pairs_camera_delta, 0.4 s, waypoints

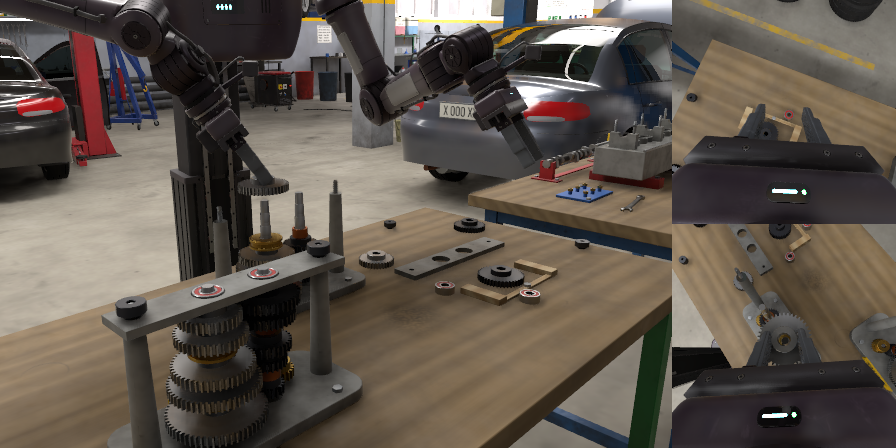R -120 -82 1008, 56 75 36, 24 27 -93, 36. L 325 -113 1035, 50 87 -3, -50 25 -83, 53. Base. Camera 439, -1 -96 -29

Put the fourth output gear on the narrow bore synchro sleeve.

R: position x=-1 y=+32 z=+7 rotation rx=+0.1 ry=+0.0 rz=-0.1 grip=-36 | L: position x=+0 y=+0 z=+0 | base forward=+0 left=+0 turn_left=+0.0
